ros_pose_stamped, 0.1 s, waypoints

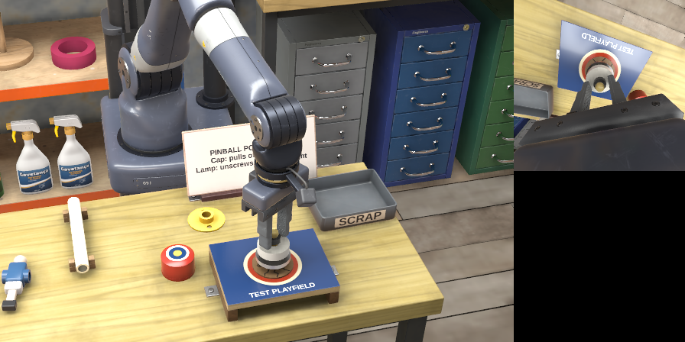R 569 145 107, 0 0 -100, 59 -81 0, 33. Camera 1597 -119 1036, -78 18 -60, 21 98 2
pose: {position: {x: 0.5694, y: 0.1447, z: 0.1074}, orientation: {x: -0.951, y: -0.308, z: 0.001, w: 0.002}}
gripper: {position: 0.0333}

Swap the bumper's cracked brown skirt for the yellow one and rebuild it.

pose: {position: {x: 0.5694, y: 0.1449, z: 0.1081}, orientation: {x: -0.953, y: -0.304, z: 0.001, w: 0.002}}
gripper: {position: 0.0253}
